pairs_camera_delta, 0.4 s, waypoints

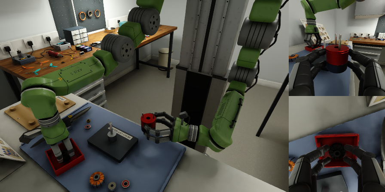R -290 202 606, 0 83 56, -65 -42 63, 36, tips 20 -26 146, 18 26 146, -18 26 146, -18 -25 146. L 19 111 660, -96 -16 24, 29 -53 79, 50, tips 19 33 146, 18 -33 145, -18 -33 145, -18 34 146. Base. Camera 549, 0 -83 -56

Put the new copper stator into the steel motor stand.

R: position x=+40 y=-6 z=-36 rotation rx=-0.1 ry=+14.9 rz=+10.1 grip=+2 thumb thumb_x=-1 thumb_y=-1 thumb_z=+0 index index_x=+0 index_y=+0 index_z=+0 middle middle_x=+0 middle_y=+2 middle_z=+0 ring ring_x=+0 ring_y=-3 ring_z=+0 | L: position x=+1 y=-1 z=+0 rotation rx=+0.0 ry=+0.0 rz=+0.0 grip=-14 thumb thumb_x=+0 thumb_y=-41 thumb_z=-17 index index_x=-1 index_y=+55 index_z=-32 middle middle_x=-1 middle_y=+54 middle_z=-31 ring ring_x=-1 ring_y=-56 ring_z=-29 | base forward=+0 left=+0 turn_left=+0.0
